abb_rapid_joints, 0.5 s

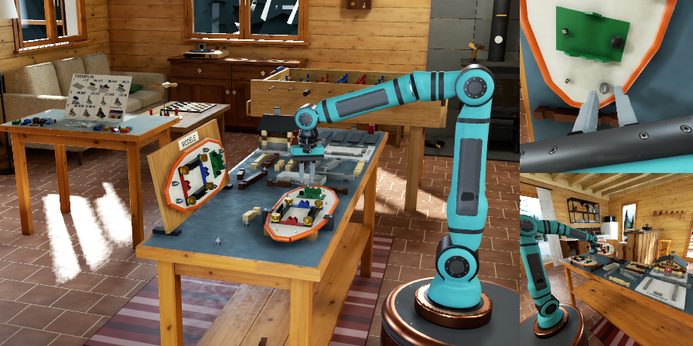R joints 23 -5 114 0 71 66, 549 -211 76, 0 0 -100, 100 1 0, 24. Base. Camera 965 1904 735, -11 -95 -28, -99 12 0
MoveAbsJ [23.5,-4.8,113.7,0.2,70.7,66.1], vmax, fine, tool0;
g_MoveTo 24.0;
Set_base [0.0,0.0,0.0];

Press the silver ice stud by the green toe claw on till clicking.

MoveAbsJ [23.4,-4.6,113.6,0.3,70.8,66.2], vmax, fine, tool0;
g_MoveTo 0.0;
Set_base [0.0,-0.1,0.0];
